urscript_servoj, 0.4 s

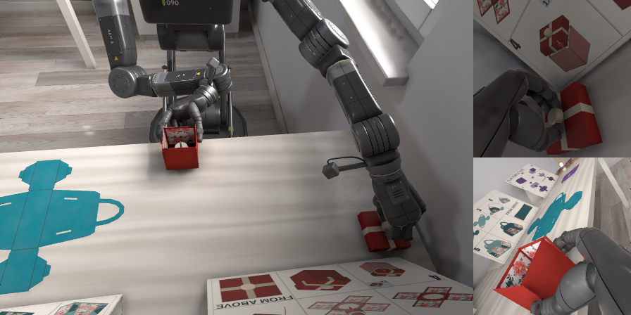R joints 43 -2 -69 95 -56 -115 158, 520 -11 41, 98 0 -18, 0 -100 0, 77, tips 15 2 125, 24 93 125, 6 93 125, -10 43 56, -22 42 51. L joints 87 26 -53 30 30 -54 13, 774 451 42, 7 34 -94, -97 -20 -14, 19, tips 13 -31 123, 24 -64 125, 6 -65 125, -10 -40 65, -21 -39 59. Torso joints 184. Base. Camera 979 68 638, -55 8 -83, 7 100 6
servoj([0.7590, -0.0382, -1.2119, 1.6588, -0.9817, -2.0100, 2.7599]) # right
rq_move(52) # right
set_thumb([0.015, 0.002, 0.125]) # right
set_index([0.024, 0.093, 0.125]) # right
set_middle([0.006, 0.093, 0.125]) # right
set_ring([-0.010, 0.043, 0.056]) # right
set_little([-0.022, 0.042, 0.051]) # right
servoj([1.5162, 0.4556, -0.9291, 0.5194, 0.5220, -0.9424, 0.2288]) # left
rq_move(206) # left
set_thumb([0.013, -0.031, 0.123]) # left
set_index([0.024, -0.064, 0.125]) # left
set_middle([0.006, -0.065, 0.125]) # left
set_ring([-0.010, -0.040, 0.065]) # left
set_little([-0.021, -0.039, 0.059]) # left
set_torso([0.184])
set_base([0.000, 0.000, 0.0000])

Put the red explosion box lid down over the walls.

servoj([0.7627, -0.0371, -1.2120, 1.6683, -0.9844, -2.0148, 2.7531]) # right
rq_move(90) # right
set_thumb([0.016, 0.013, 0.126]) # right
set_index([0.024, 0.087, 0.126]) # right
set_middle([0.006, 0.089, 0.125]) # right
set_ring([-0.011, 0.042, 0.056]) # right
servoj([1.5881, 0.4839, -0.9948, 0.5940, 0.5808, -1.0365, 0.2396]) # left
rq_move(248) # left
set_thumb([0.016, -0.039, 0.121]) # left
set_index([0.023, -0.058, 0.123]) # left
set_middle([0.006, -0.058, 0.123]) # left
set_ring([-0.010, -0.040, 0.061]) # left
set_little([-0.020, -0.040, 0.055]) # left
set_torso([0.182])
set_base([0.000, 0.000, -0.0001])
